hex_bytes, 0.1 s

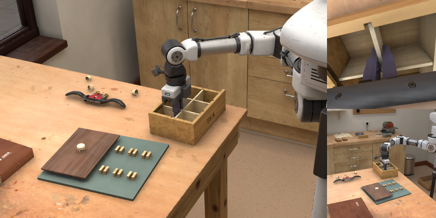R -12 946 1496, 1 100 -1, 50 0 87, 6. Base. Camera 992, -3 52 85, 100 6 0

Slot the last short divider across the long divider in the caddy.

800800800800800800BFC800800800
